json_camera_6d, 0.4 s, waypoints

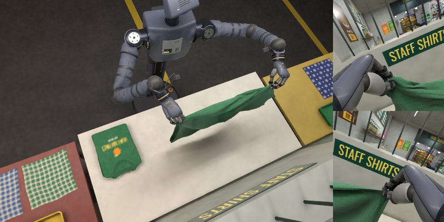R 77 41 1022, 40 59 70, 38 59 -72, 0, tips 15 41 125, 22 51 126, 4 50 124, -12 46 122, -28 49 109. L 583 -135 1148, -23 81 55, -38 -59 71, 0, tips 15 -36 125, 22 -50 126, 2 -49 126, -13 -47 122, -27 -49 109. Base. Camera 1584, 11 -35 -93
{"right": {"position": [0.077, 0.041, 1.022], "rotation": [0.833, -0.553, -0.015, 0.377, 0.588, -0.716], "gripper": 0.000, "thumb": [0.015, 0.041, 0.125], "index": [0.022, 0.051, 0.126], "middle": [0.004, 0.050, 0.124], "ring": [-0.012, 0.046, 0.122], "little": [-0.028, 0.049, 0.109]}, "left": {"position": [0.583, -0.135, 1.148], "rotation": [-0.896, 0.044, -0.441, -0.380, -0.590, 0.713], "gripper": 0.000, "thumb": [0.015, -0.036, 0.125], "index": [0.022, -0.050, 0.126], "middle": [0.002, -0.049, 0.126], "ring": [-0.013, -0.047, 0.122], "little": [-0.027, -0.049, 0.109]}, "base": [0.000, 0.000, 0.000]}

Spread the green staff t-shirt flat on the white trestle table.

{"right": {"position": [0.080, 0.030, 0.992], "rotation": [0.833, -0.553, -0.016, 0.376, 0.588, -0.716], "gripper": 0.000, "thumb": [0.020, 0.078, 0.105], "index": [0.018, 0.028, 0.115], "middle": [0.005, 0.042, 0.120], "ring": [-0.012, 0.046, 0.122], "little": [-0.028, 0.050, 0.109]}, "left": {"position": [0.587, -0.147, 1.118], "rotation": [-0.896, 0.044, -0.441, -0.380, -0.590, 0.713], "gripper": 0.000, "thumb": [0.019, -0.073, 0.106], "index": [0.018, -0.028, 0.115], "middle": [0.005, -0.037, 0.119], "ring": [-0.013, -0.047, 0.122], "little": [-0.028, -0.049, 0.109]}, "base": [0.000, 0.000, 0.000]}
